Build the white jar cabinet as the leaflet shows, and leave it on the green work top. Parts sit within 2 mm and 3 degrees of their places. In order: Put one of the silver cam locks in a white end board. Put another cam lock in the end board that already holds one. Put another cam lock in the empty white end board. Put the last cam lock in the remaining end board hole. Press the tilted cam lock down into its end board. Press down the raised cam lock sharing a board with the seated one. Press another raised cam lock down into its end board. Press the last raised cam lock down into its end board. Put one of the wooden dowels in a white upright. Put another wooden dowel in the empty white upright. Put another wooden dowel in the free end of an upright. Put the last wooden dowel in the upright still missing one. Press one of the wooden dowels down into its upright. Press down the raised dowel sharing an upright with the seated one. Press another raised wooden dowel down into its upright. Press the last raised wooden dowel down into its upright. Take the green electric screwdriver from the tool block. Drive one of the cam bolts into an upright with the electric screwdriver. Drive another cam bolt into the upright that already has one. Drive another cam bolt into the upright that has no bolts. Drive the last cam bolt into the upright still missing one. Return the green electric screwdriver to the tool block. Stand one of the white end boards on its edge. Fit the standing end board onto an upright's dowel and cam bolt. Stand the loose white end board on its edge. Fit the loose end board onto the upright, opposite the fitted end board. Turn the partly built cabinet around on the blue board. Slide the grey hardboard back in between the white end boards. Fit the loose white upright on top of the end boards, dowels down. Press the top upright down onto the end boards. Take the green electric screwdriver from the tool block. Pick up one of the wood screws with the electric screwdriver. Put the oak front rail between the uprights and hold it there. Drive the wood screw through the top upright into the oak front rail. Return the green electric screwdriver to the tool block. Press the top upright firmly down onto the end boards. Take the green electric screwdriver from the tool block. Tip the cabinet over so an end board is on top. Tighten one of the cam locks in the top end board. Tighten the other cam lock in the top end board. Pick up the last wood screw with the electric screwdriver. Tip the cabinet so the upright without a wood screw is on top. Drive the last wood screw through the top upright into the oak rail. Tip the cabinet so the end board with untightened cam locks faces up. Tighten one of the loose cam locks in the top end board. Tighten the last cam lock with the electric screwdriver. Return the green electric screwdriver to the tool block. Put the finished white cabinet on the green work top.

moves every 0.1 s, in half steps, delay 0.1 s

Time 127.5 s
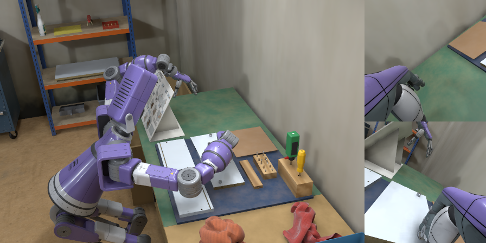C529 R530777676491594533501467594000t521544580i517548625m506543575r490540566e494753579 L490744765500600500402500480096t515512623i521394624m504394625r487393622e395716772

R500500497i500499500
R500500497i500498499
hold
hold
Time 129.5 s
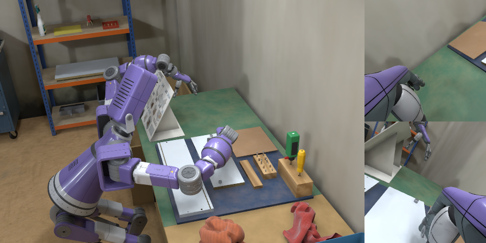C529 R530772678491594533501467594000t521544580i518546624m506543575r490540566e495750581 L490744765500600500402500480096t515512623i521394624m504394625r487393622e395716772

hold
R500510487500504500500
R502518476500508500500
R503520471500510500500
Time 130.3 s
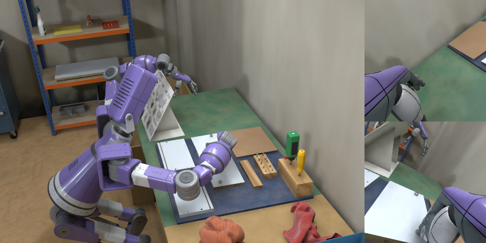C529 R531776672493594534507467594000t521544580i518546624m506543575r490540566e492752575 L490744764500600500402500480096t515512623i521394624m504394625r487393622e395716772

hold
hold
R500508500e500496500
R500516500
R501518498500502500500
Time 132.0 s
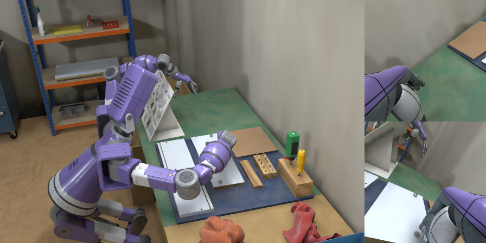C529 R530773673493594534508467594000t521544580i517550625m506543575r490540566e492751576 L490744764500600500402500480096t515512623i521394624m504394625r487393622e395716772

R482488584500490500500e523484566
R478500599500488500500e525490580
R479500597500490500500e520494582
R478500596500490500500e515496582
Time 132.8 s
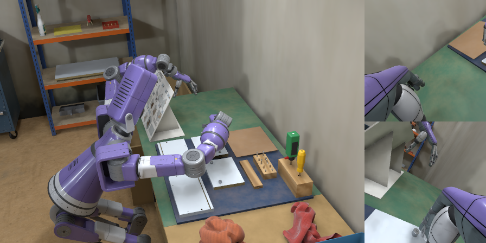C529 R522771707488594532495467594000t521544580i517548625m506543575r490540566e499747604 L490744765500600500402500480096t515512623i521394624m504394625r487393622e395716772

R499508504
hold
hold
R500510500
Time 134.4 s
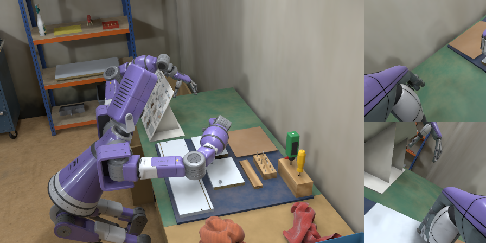C529 R522775709488594532494467594000t521544580i517548625m506543575r490540566e499750606 L490744765500600500402500480096t515512623i521394624m504394625r487393622e395716772

R495472412500528500500e483470392
R493488393500534500500e470472374
R490500383499536502500
R491498386500534500500
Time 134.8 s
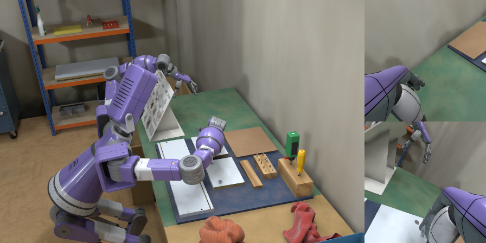C529 R522769695494594534508467594000t521544580i517548625m506543575r490540566e496743585 L490744765500600500402500480096t515512623i521394624m504394625r487393622e395716772

R491502386500534500500
R491500386499536502500e432490394
R492500384500536503500e424492401
R493504393499534502500
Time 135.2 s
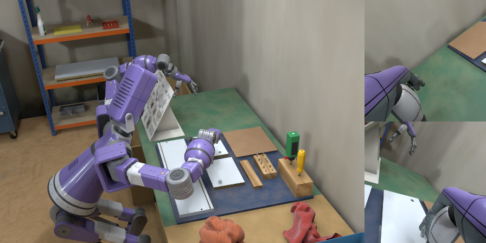C529 R520769668504594534535467587000t521544580i517548625m506543575r490540566e483741561 L490744765500600500402500480096t515512623i521394624m504394625r487393622e395716772

R494518417499526502500
R495530449499514502500
R499526476499506502500
hold
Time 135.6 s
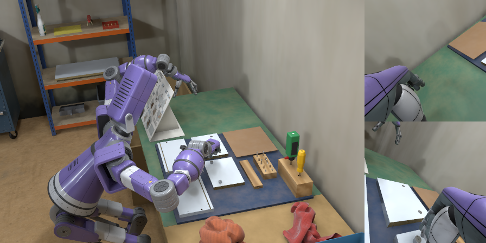C529 R519772650510594533551467579000t521544580i517548625m506543575r490540566e471743548 L490744764500600500402500480096t515512623i521394624m504394625r487393622e395716772

hold
hold
R502508501
R503518500
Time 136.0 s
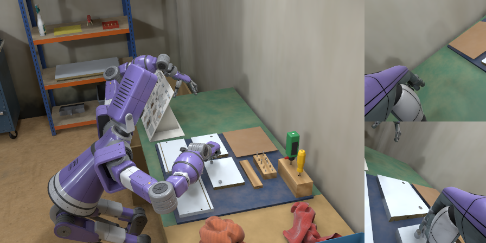C529 R519773649510594533552467579000t521544580i517548625m506543575r490540566e470743547 L490744765500600500402500480096t515512623i521394624m504394625r487393622e395716772

R503522500
R501520498
R500522500
R500522500
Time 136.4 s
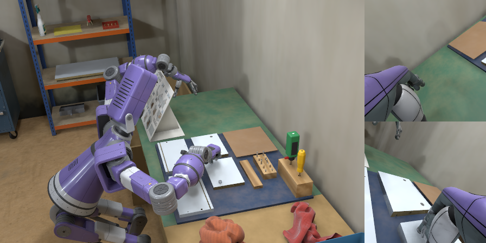C529 R519778649510594533552467579000t521544580i517548625m506543575r490540566e470745547 L490744765500600500402500480096t515512623i521394624m504394625r487393622e395716772

hold
hold
hold
R500512500
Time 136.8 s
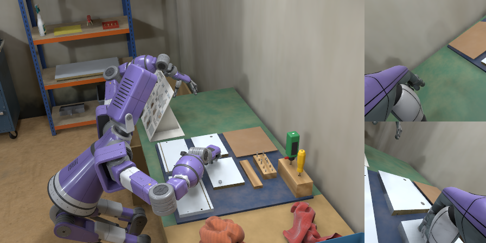C529 R519778649510594533552466579000t521544580i517548625m506543575r490540566e470745547 L490744764500600500402500480096t515512623i521394624m504394625r487393622e395716772

R500494500
R501476498
R503464490500504500500
R504470470500508500500
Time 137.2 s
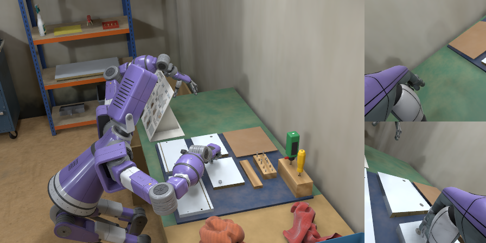C529 R519775649510594533552467579000t521544580i517548625m506543575r490540566e470745547 L490744765500600500402500480096t515512623i521394624m504394625r487393622e395716772

R509482442500514500500
R514494418500520500500
R516500409500524500500
R517500405498524499500
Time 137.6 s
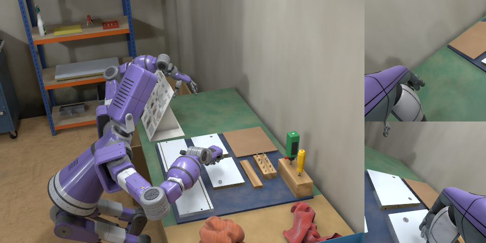C529 R522772636514594532561467572000t521544580i517548625m506543575r490540566e463745542 L490744765500600500402500480096t515512623i521394624m504394625r487393622e395716772

R515500406498524499500
R514502411500524500500
R513506428500518500500
R508510452500512500500
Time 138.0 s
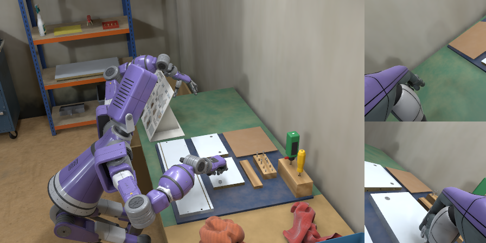C529 R525772616519594529572467560000t521544580i517548625m506543575r490540566e449748535 L490744765500600500402500480096t515512623i521394624m504394625r487393622e395716772

R504508477
hold
hold
hold
R503510500
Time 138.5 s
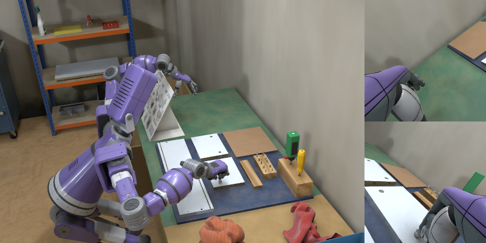C529 R526773612520594528574467558000t521544580i517548625m506543575r490540566e445749533 L490744765500600500402500480096t515512623i521394624m504394625r487393622e395716772

R503518500
R503522500
R500520500
R500522500
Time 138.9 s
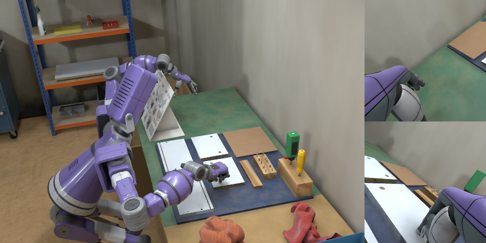C529 R526777612520594528574467558000t521544580i517548625m506543575r490540566e445749533 L490744765500600500402500480096t515512623i521394624m504394625r487393622e395716772

R500520500
R500514500
hold
R500514500
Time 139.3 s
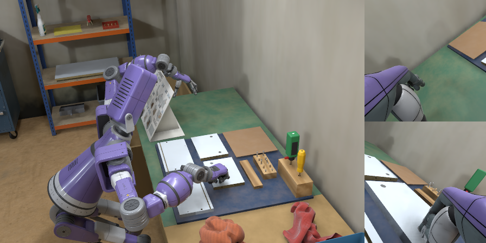C529 R526778612521594528574466558000t521544580i517548625m506543575r490540566e445749533 L489744765500600500402500480096t515512623i521394624m504394625r487393622e395716772

hold
hold
R500500500
R500486500
R502474501499500502500
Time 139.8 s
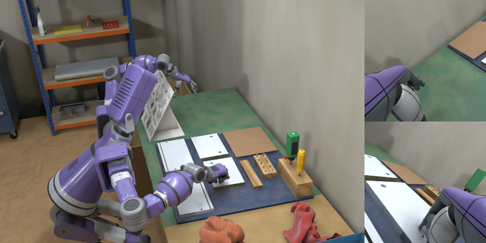C529 R526778612520594528574467558000t521544580i517548625m506543575r490540566e444749533 L490744765500600500402500480096t515512623i521394624m504394625r487393622e395716772

R500470500
R500482500
R500492500
hold
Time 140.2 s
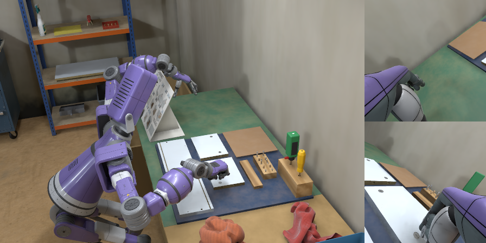C529 R526773612520594528575467558000t521544580i517548625m506543575r490540566e445749533 L490744765500600500402500480096t515512623i521394624m504394625r487393622e395716772

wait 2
Rt499501508i499508502
Rt498492529i498527504
Rt495468543i497546502
Rt495449534i499548497
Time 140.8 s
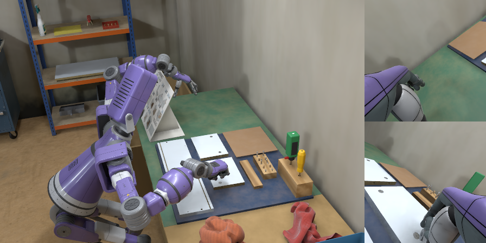C529 R526773612520594528575467558000t520542598i516564628m506543575r490540566e445749533 L490744765500600500402500480096t515512623i521394624m504394625r487393622e395716772

Rt496454516i500533495
Rt498470500
hold
hold
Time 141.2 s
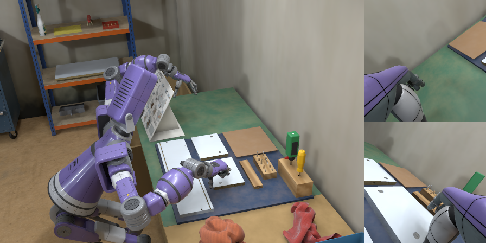C529 R526773612520594528575467558066t515493624i515605624m506543575r490540566e445749533 L490744765500600500402500480096t515512623i521394624m504394625r487393622e395716772

R506474502t500506501i500498501
R511446506t500513502i500492502
R517422511497500500500t500517501i500489501
R526412519496500502500t500513500i500488500
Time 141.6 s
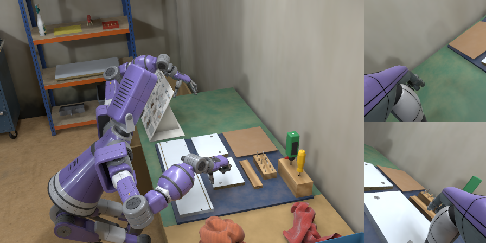C529 R527766613520594528575467558059t515497625i515599626m506543575r490540566e448748534 L490744765500600500402500480096t515512623i521394624m504394625r487393622e395716772

R546414533493500505500t500510500i500493499
R565434544492500506500t500511500i500492499
R580460554489500507500t500515500i500489500e598460570
R589482558486500507500t500513500i500487500e590458580
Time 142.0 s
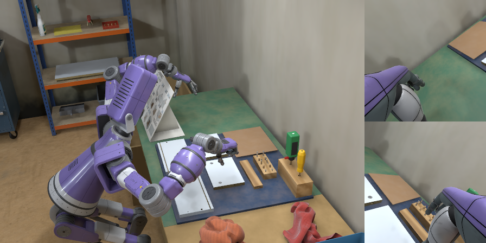C529 R538750620516596523576473560038t515512625i515587625m506543575r490540566e463742542 L490744765500600500402500480096t515512623i521394624m504394625r487393622e395716772

R591494560486500507500t500510500i500487500
R594500559486502507500t500508500i500488500
R592500561488502505500t500507500i500488500
R589506558488500505500t500501499i500497499m500500499
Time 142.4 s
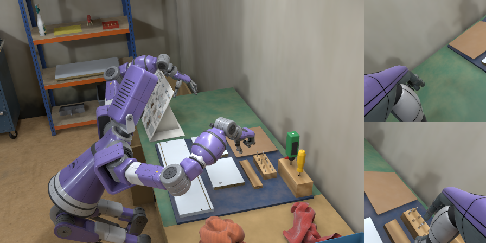C529 R557749632510599514577484562017t515525625i515572625m506543574r490540566e481734561 L490744765500600500402500480096t515512623i521394624m504394625r487393622e395716772

R588516557488500505500t500500499i500499500m500501500
R582528552489500504500t500499500i500499500
R565540538492500504500t500505500i500494500m500500499r500500499e528500591
R545550524494502501500t501509498i501490498m500500497r500500497e518510559
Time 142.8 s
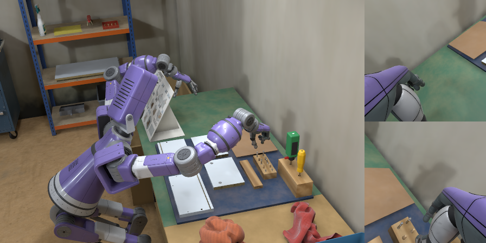C529 R572751642505600507577492563015t515526624i515569625m506544574r490540566e494731585 L490744765500600500402500480096t515512623i521394624m504394625r487393622e395716772

R531558516496502499500t500502500i500498500m500500501r500500501e512518533 Le500502500
R521568512t500502500i500498500m500500501r500500501
R516558508t499496501i499504501m500500502
R509546505
